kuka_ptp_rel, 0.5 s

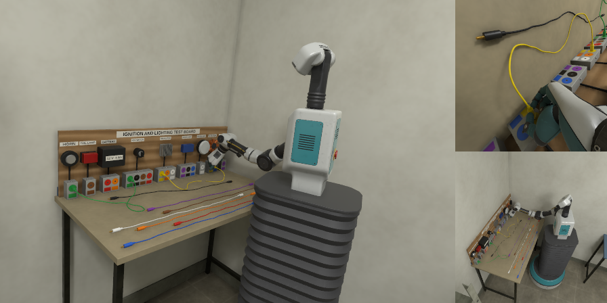R joints 40 22 65 25 -76 -101, 614 -453 44, 41 -56 -72, 26 83 -50, 2, tips 18 34 106, 18 58 108, 7 45 63, -10 43 56, -22 42 51. Torso joints 339. Base. Camera -167 1113 555, 40 -89 -22, -89 -43 12

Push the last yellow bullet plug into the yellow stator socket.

PTP_REL {A1 1.92, A2 0.88, A3 -2.82, A4 2.83, A5 0.08, A6 -4.70}
GRIP(0.0)
SET_thumb({thumb_x 2.0, thumb_y 14.6, thumb_z -11.1})
SET_index({index_x 3.2, index_y -12.6, index_z -10.7})
SET_middle({middle_x 0.0, middle_y 0.0, middle_z -0.2})
SET_ring({ring_x 0.3, ring_y -0.7, ring_z 0.1})
SET_little({little_x -0.2, little_y 1.0, little_z -0.2})
